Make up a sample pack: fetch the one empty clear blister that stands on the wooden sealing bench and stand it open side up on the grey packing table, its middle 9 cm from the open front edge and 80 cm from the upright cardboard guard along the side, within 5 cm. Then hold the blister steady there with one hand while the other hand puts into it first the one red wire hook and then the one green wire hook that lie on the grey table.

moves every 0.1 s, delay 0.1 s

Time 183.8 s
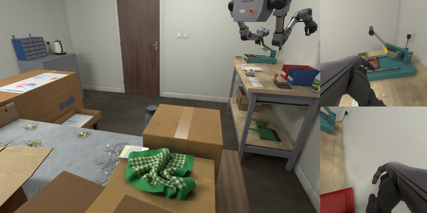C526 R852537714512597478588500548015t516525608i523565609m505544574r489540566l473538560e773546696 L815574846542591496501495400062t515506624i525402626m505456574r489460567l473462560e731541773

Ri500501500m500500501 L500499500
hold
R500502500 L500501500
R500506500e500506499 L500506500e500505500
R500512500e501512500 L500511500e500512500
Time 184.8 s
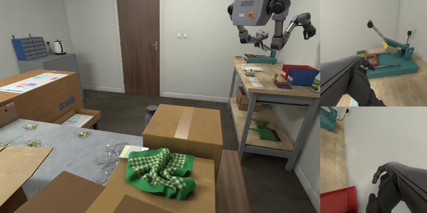C526 R852549714512597479588500548014t516526608i523567610m505544575r489540567l473538560e772558695 L815585846542591496501495400062t515506624i525402626m505456574r489460567l473462560e730552774

R500522500e500522500 L500522500e500522500
R500522500e500522500 L500522500e500522500
R500522500e500522500 L500522500e500522500
R500522500e500522500 L500521500e500522500
R500523500e500523500 L500522500e500523500
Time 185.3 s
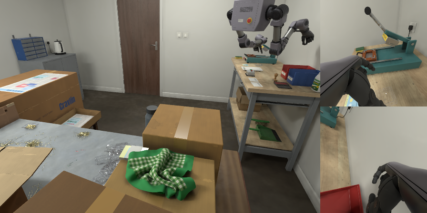C526 R852560714512597479588500548014t516526608i523567610m505544575r489540567l473538560e772569695 L815597846542591496501495400062t515506624i525402626m505456574r489460567l473462560e730564774

R500521500e501522500 L500522500e500522500
R500520500e501521500 L500521500e500522500
R500522500e500522500 L500522500e500522500
R500523500e500522500 L500522500e500522500
R500522500e500522500 L500522500e500522500
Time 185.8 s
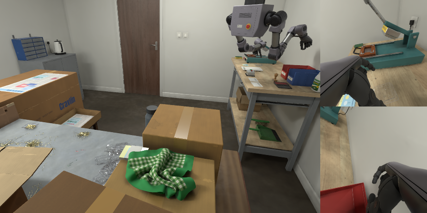C526 R852572714512597478588500548014t516526608i523567610m505544575r489540567l473538560e772581695 L815608846542591496501495400062t515506624i525402626m505456574r489460567l473462560e730575774

R500521500e500522500 L500522500e500522500
R500520500e501522500 L500521500e500522500
R500517500e503520502 L500517500e501521499
R500511500e504515502 L500510500e501516499
hold
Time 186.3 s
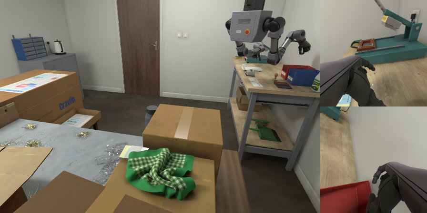C526 R852582714512597479588500548014t516526608i523567610m505544575r489540567l473538560e773591696 L815618846542591496501495400062t515506624i525402626m505456574r489460567l473462560e731586773

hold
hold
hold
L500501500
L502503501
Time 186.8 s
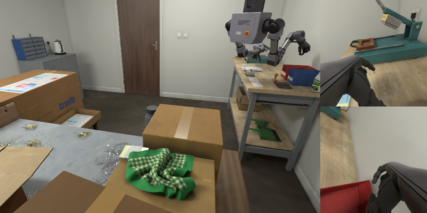C526 R852582714512597479588500548014t516526608i523567610m505544575r489540567l473538560e773591696 L815619846542591496501495400062t515506624i525402626m505456574r489460567l473462560e731586773

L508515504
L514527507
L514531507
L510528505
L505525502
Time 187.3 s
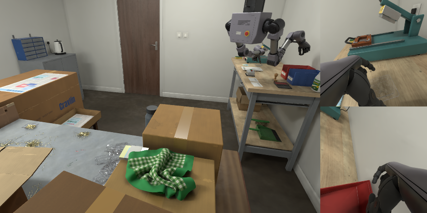C526 R852582714512597478588500548014t516526608i523567610m505544575r489540567l473538560e773591696 L820629849542591496501495400062t515506624i525402626m505456574r489460567l473462560e734583778

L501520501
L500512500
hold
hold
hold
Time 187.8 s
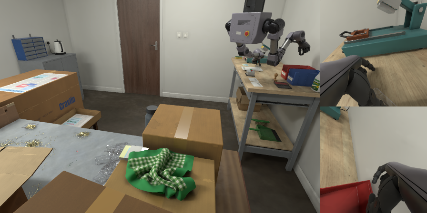C526 R852582714512597479588500548014t516526608i523567610m505544575r489540567l473538560e773591696 L821636849542591496501495400062t515506624i525402626m505456574r489460567l473462560e734583779

hold
L498492499
L497483498500499500500
L495478500500496500500
L494480502500491500500
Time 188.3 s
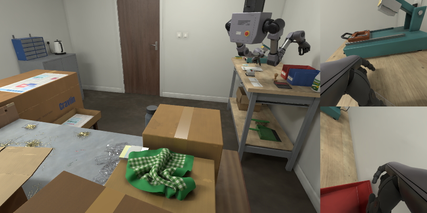C526 R852582714512597479588500548014t516526608i523567610m505544575r489540567l473538560e773591696 L820631848542591497502495400062t515506624i525402626m505456574r489460567l473462560e733584777

L493485503500487500500
L492490504500484500500
L491492505500482500500
L490493505500481500500
L491493505500482501500
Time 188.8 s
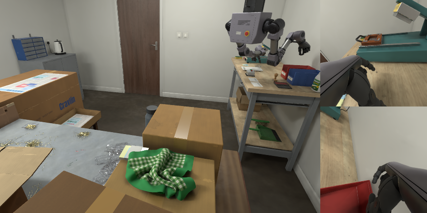C526 R852582714512597478588500548014t516526608i523567610m505544575r489540567l473538560e773591696 L815625851542590508528495404062t515506624i525402626m505456574r489460567l473462560e735582776

L491494505500482501500
L491493505501482500500
L491493504500483500500
L490493504500482500500
L492493505500483501500
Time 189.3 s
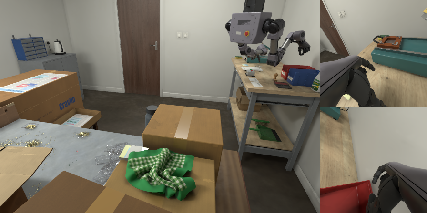C526 R852582714512597478588500548014t516526608i523567610m505544575r489540567l473538560e773591696 L810621854537590521557495418062t515506624i525402626m505456574r489460567l473462560e739579778

L495496503500489501500
hold
hold
hold
B499500499
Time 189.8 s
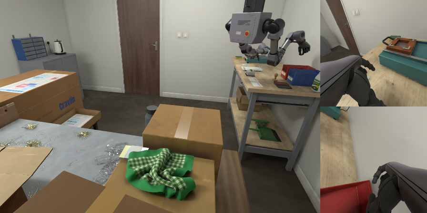C526 R852582714512597479588500548014t516526608i523567610m505544575r489540567l473538560e773591696 L808620855534591525567496426062t515506624i525402626m505456574r489460567l473462560e741577779

B492494494
B480485484
B469476475
B464472472
B467475475
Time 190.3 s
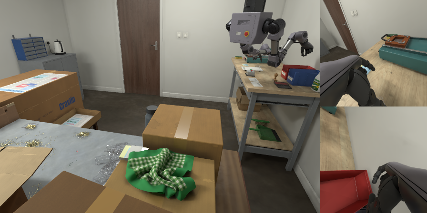C526 R847582692511597478590500543014t516526608i523567610m505544575r489540567l473538560e767591679 L812620835535591523563496422062t515506624i525402626m505456574r489460567l473462560e740577764

B479484484
hold
hold
hold
hold
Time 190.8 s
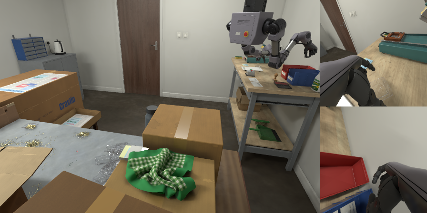C526 R845582683510597478592500540014t516526608i523567610m505544575r489540567l473538560e764591671 L813619827536591523560496420062t515506624i525402626m505456574r489460567l473462560e739577757

hold
hold
hold
hold
L497512502500494500500
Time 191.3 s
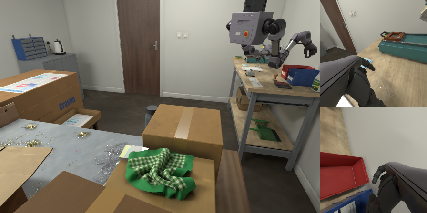C526 R844582683510597478592500540014t516526608i523567610m505544575r489540567l473538560e764591671 L813620827536591522560496420062t515506624i525402626m505456574r489460567l473462560e739577757

L494524504500489500500
L493530504500489500500
L495527503500493500500
L497524501500496500500
L499519500
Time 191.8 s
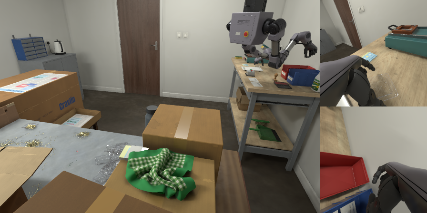C526 R844582683510597478592500540014t516526608i523567610m505544575r489540567l473538560e764591671 L810633828532591527571496430062t515506624i525402626m505456574r489460567l473462560e742574761

L500512500
L500504500
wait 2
Lt500498500i500502500
Lt500494500i500505500
Lt500491500i499508500
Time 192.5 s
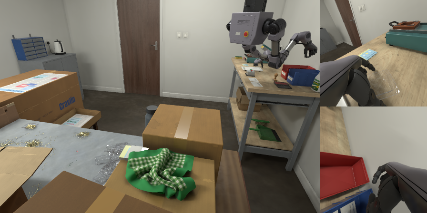C526 R844582683510597478592500540014t516526608i523567610m505544575r489540567l473538560e764591671 L810636828532591527571496430058t515503624i525404626m505456574r489460567l473462560e743573761

Lt500490500i499510500
Lt500490500i499510500
Lt500497500i500503500r500500499l500500499
Lt500497500i500502500m500500498r500500498l500500498
Lt500497500i500502500r500500497
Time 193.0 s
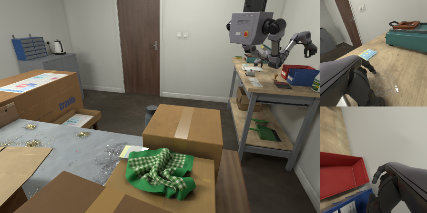C526 R844582683510597478592500540014t516526608i523567610m505544575r489540567l473538560e764591671 L810636828532591527571496430043t515493624i524414626m505456573r489460566l473462559e743573761

Lm500500497l500500498
Lr500500498
L500498500i500502500
L500486500500501500500
L501474498500503500500
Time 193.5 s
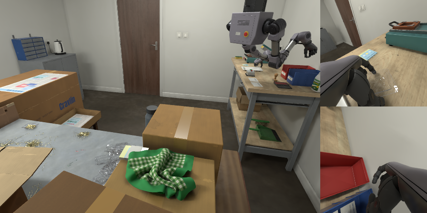C526 R844582683510597478592500540014t516526608i523567610m505544575r489540567l473538560e764591671 L810634828533591527571496430041t515491624i524415626m505456570r489460563l473462557e742574761

L502466494500509500500
L503464491500515500500i500502500
L502466490500519500500
L503468490500520500500t500498500
L503474491500520500500
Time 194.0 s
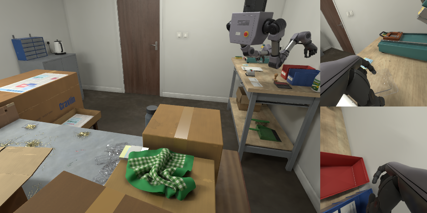C526 R844582683510597478592500540014t516526608i523567610m505544575r489540567l473538560e764591671 L812616824539591517550495414040t515491624i524415626m505456570r489460563l473462557e736581753

L502479492500519500500
L501483493500519500500
L502484493500519500500
L502486494500519500500
L502486494500519500500
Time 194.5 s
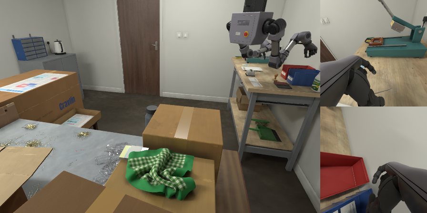C526 R844582683510597478592500540014t516526608i523567610m505544575r489540567l473538560e764591671 L813607819542591504519495402040t515491624i524415626m505456570r489460563l473462557e732584750

L502486494500519500500
L502486493500520500500
L502486493500520500500
L502486494500519500500
L503486493500519500500
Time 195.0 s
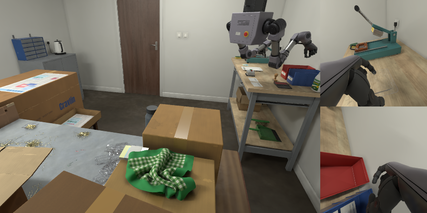C526 R844582683510597478592500540014t516526608i523567610m505544575r489540567l473538560e764591671 L814600815541591489484496401040t515491624i524415626m505456570r489460563l473462557e730586751

L503486491500519499500
L504486489500519499500
L505486488500519500500
L506486487500520500500
L507486486499519500500
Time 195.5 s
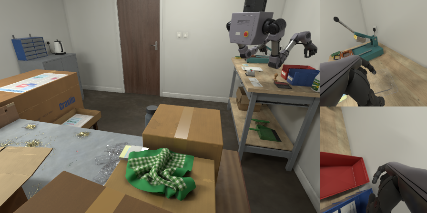C526 R845582683510597478592500540014t516526608i523567610m505544575r489540567l473538560e764591671 L816592809535591477451496413040t515491624i524415626m505456570r489460563l473462557e730585754

L507486485499519500500
L507485484500520500500
L507486484500520500500
L507486484499519500500
L507486485499519500500
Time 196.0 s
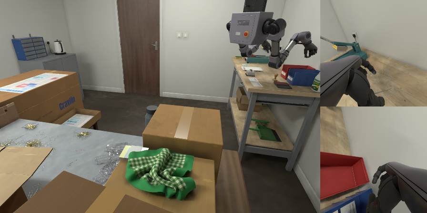C526 R844582683510597478592500540014t516526608i523567610m505544575r489540567l473538560e764591671 L820585801525591466425496434040t515491624i524415626m505456570r489460563l473462557e734582758

L507486485500519500500
L508486484500519500500
L507487485500518500500
L505491490500512500500
hold
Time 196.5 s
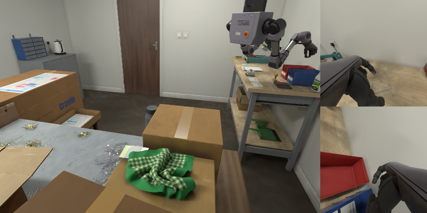C526 R845582683510597478592500540014t516526608i523567610m505544575r489540567l473538560e764591671 L823579793513591461408496460040t515491624i524415626m505456570r489460563l473462557e739577762

hold
L499500500499500500500
hold
hold
hold
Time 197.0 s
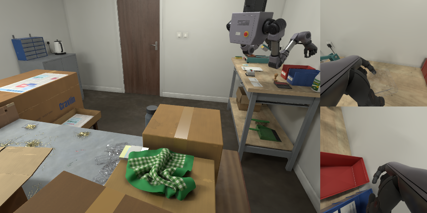C526 R844582683510597478592500540014t516526608i523567610m505544575r489540567l473538560e764591671 L823579793513591460408496461040t515491624i524415626m505456570r489460563l473462557e739577762

B495501495
B486502487
B474503477
B464504469
B454506460
B447508453
